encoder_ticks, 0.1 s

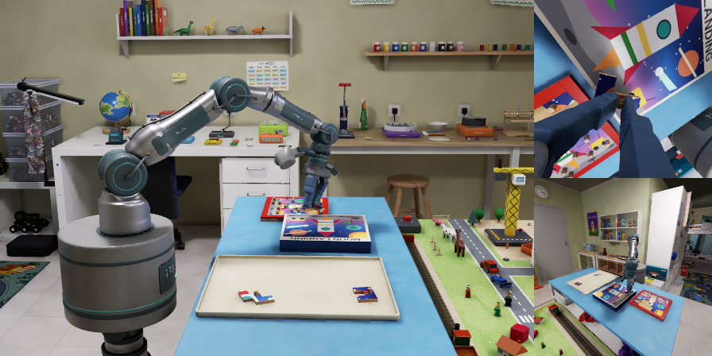R joints -36 53 67 -4 77 -102, 548 351 883, -19 -23 -96, -62 -73 30, 10. Torso joints 137. Base. Camera 754 -1665 1475, -16 96 -24, 99 17 -1
1641,2651,2808,1999,2921,883,10,137,0,0,2048

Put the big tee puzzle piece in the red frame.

1589,2693,2726,1959,2947,749,9,137,0,0,2048
